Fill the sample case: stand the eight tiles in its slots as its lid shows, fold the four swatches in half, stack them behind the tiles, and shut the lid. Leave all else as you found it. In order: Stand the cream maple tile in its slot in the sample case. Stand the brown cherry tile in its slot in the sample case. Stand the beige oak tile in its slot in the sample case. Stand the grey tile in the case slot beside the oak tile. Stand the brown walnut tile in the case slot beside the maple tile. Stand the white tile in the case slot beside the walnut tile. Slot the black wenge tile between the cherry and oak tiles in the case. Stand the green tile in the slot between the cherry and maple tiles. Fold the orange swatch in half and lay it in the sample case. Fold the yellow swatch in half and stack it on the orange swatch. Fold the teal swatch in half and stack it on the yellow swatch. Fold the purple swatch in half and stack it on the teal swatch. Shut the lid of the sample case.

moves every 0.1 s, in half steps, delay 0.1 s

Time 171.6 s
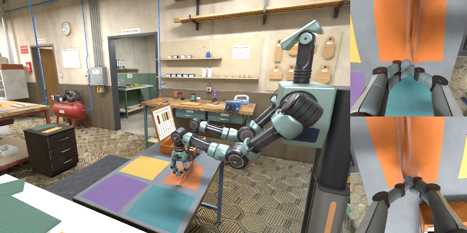C514 R529647547494600495409497542000t500496645i512500646m488509643e608597524 L507646498500600508590503457017t500518645i512484647m488484647e574596452

R503520499 L504512501i500485499m500485499
R503520499 L503512503
R501520498 L503512503t500501500i500498500
R501520498 L504512501
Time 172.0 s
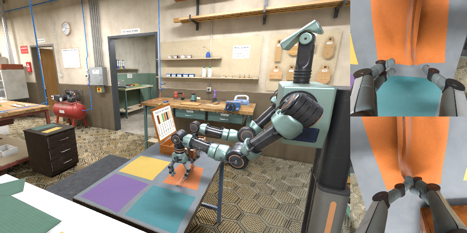C514 R529652546494600495409497542000t500496645i512500646m488509643e609597525 L507649499500600507590503457059t500539645i512463647m488463647e575596452

R501520498501502498500 L504512501500500500500
R503520497 L506512502m500501500
R503518499m500490496 L504510501
R503516499t500518488i500485491m500493497 L504510501
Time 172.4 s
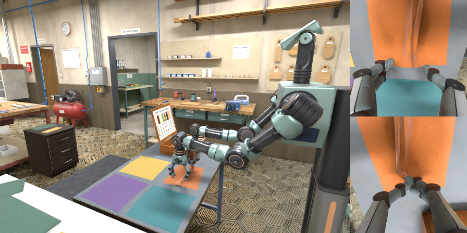C514 R529656546495600495410498543000t500497644i512500647m488509643e609597525 L507652499500600507590503457059t500538645i512463647m488463647e575597452

Rt500497497i500505498m500506501 L504512501
Rt500473502i500526501m500522503 L503512503
Rt500466502i500531500m500527503 L503512503
Rt500466502i500529500m500523502 L503508503500500500500
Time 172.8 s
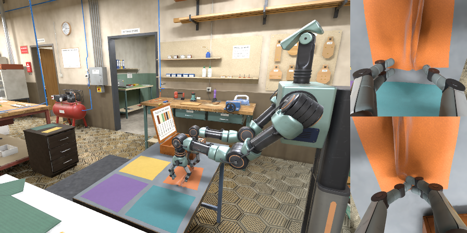C514 R529658546495600495410498543014t500485644i512513647m488521645e609597525 L508655500500600507590503457059t500538645i512463647m488463647e575596452

Rt500483500i500519499m500512500
Rt500494500i500510500m500504500 L503498499
hold
hold
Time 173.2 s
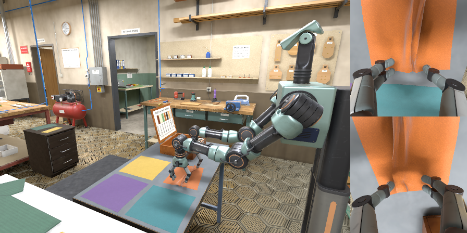C514 R529658546495600495410498543058t500461645i512536646m488537646e609597525 L508656500500600507590503457059t500538645i512463647m488463647e575596452

hold
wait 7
R514496496t500502500i500498500m500498500 L503504497t500498500i500502500m500502500
R523496495t500510498i500492499m500493499 L506510495501500498500t500494499i500505499m500505499
R521500494t500504500i500497500m500497500 L506512494t500497500i500502500m500502500
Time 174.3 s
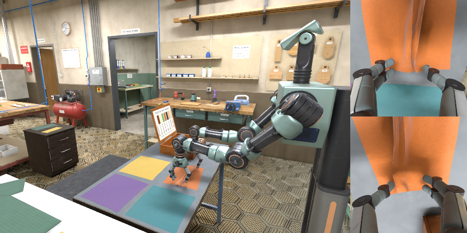C514 R531658546495600495410498543056t500463645i512536647m488536646e611599524 L508657500501600507590502457057t500538645i512463647m488464647e575597452

R509504497t500512498i500491499m500491499 L503512497t500501500i500499500m500499500
R503510499t500497501i500502501m500502501 L503512499i500498500
R502514501 L502512501t500502500i500499500
R502514501t500493501 L502512501
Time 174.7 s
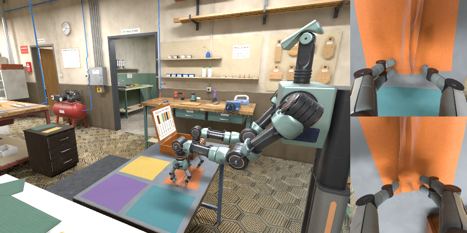C514 R532660545495600495410498543044t500469645i512531646m488531646e611599524 L509659500501600507590502457055t500537645i512464647m488465646e575597451

R503510499i500502500 L503512499
R503510499 L501510498
R503510499m500501500 L503510499
R503512499499500497500 L501512498
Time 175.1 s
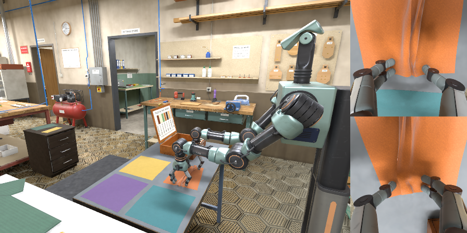C514 R532661546495600495410497543051t500465645i512534647m488534647e611599524 L509661500501600508590502457056t500537645i512464646m488464646e574596451

Lt500500501
Rt500498501
Lm500499501
hold
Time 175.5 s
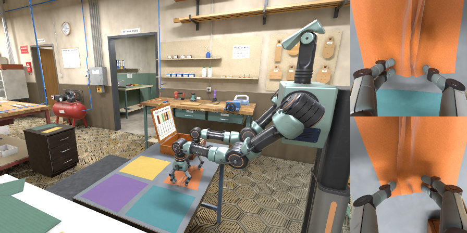C514 R532661546495600495410498543052t500465645i512534647m488534646e610599525 L508661500502600507590502457056t500538645i512464646m488465646e573596452

hold
Rt500495501i500503500m500505501 Lt500501501i500498500m500496501
Rt500494501m500506501 Lt500502501
Rt500493501 Lm500495501
Rm500507501 Lm500494501
Rt500492501m500507501 L503512497
